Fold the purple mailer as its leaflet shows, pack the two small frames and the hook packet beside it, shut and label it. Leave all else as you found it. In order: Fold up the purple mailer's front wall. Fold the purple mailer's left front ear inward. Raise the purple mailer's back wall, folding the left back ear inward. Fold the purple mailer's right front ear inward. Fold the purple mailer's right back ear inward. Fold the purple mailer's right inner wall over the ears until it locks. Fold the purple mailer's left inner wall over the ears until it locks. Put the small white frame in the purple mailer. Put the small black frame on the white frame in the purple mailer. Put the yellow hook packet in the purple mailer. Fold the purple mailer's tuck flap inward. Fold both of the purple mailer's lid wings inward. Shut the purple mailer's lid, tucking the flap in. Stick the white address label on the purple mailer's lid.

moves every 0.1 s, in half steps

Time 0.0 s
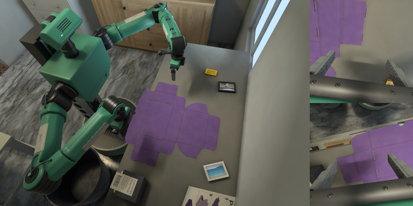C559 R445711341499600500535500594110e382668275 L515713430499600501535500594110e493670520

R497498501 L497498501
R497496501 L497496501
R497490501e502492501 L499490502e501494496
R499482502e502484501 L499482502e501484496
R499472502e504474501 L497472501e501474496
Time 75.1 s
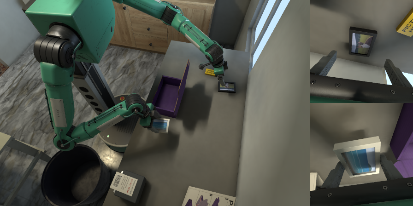C559 R485718350542590492518500598076e378695326 L586724422541591492520500598103e509664502

R499498611499514502500
R518498612499512502500
R528496611502512501500
R533498609503510499500
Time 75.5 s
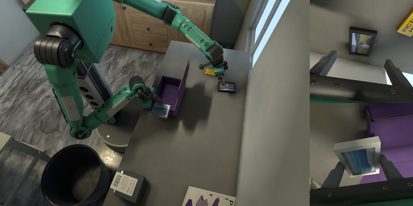C559 R488718372540591488528500596076e389705343 L586724422541591492520500598103e509664502

R534500607501508498500
R531506595500504500500
R524510579
R515510553
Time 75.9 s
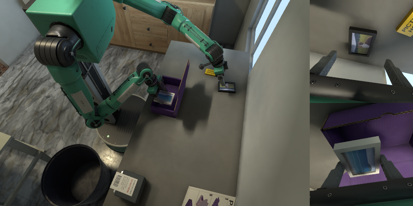C559 R494719390540591486532500595076e400710359 L586724422541591492520500598103e509664502

R506506527
R501502509
R499500502
hold
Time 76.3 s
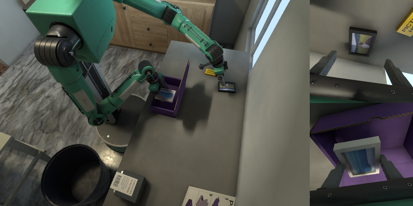C559 R496720396540591487531500595076e402710362 L586724422541591492520500598103e509664503

hold
hold
R498498499500502500500
R497498497
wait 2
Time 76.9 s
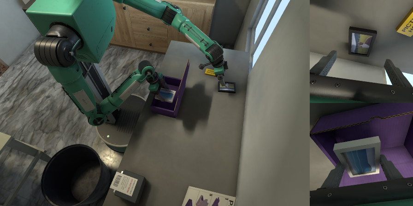C559 R496720396540591486532500595076e402710362 L586724422541591492520500598103e509664503

hold
R502512501
R506528500500498500500
R509552497
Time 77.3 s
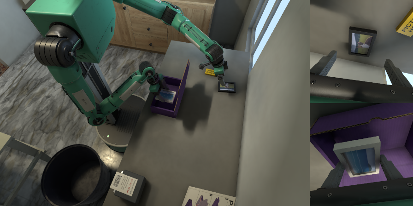C559 R497722396540591486532500595076e401710361 L586724422541591492520500598103e509664503

R509570497
R505576497
R500570500
R498552499
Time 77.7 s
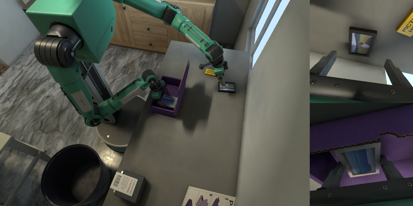C559 R499738395540591487531500595076e397710361 L586724422541591492520500598103e509664503

R497534501501500498514
R497518501
R497506501500500500500
R498492499e511498493
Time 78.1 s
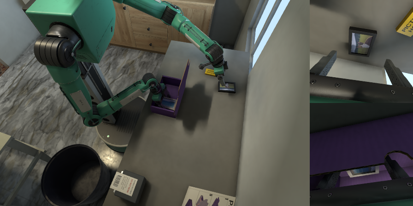C559 R498743395540591487532500595090e395710361 L586724422541591492520500598103e509664503

R498478499
R498454499
R498434499501498498500
R497418497501490498500
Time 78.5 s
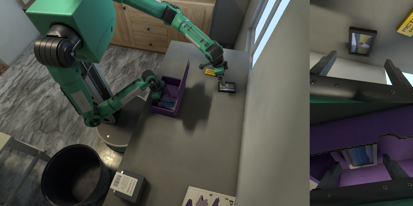C559 R498737395540591487531500595090e397710360 L586724422541591492520500598103e509664502

R497414491501482496500
R495422482502472492500
R491436474505466491500
R487448467505462491500
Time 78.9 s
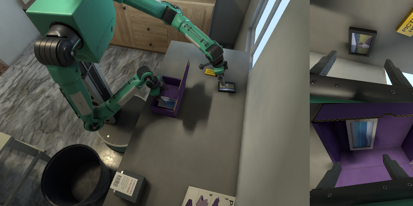C559 R497719392546589497513497599090e399708351 L586724422541591492520500598103e509664502

R485458460503462490495
R483466455503462490500
R481470452505462491496
R482472450505462491500
